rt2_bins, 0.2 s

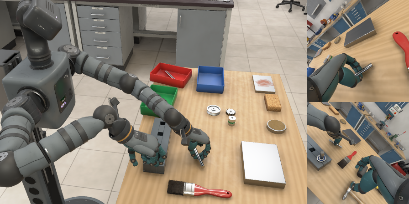R 456 -218 197, -1 1 -100, 97 24 -1, 48, tips 15 15 124, 24 78 125, 6 79 125, -10 40 66, -21 39 59. L 617 6 21, 0 0 -100, -94 -35 1, 10, tips 16 -36 123, 23 -62 125, 6 -61 124, -10 -42 56, -22 -42 51. Camera 589 -852 881, -14 80 -58, 99 16 -1

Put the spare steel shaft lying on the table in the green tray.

0 128 128 128 128 128 128 126 128 128 128 128 128 128 128 128 128 128 128 128 128 128 128 127 129 149 128 128 128 255 128 128 128 128 128 128 128 128 128 128 128 128 128 128 128
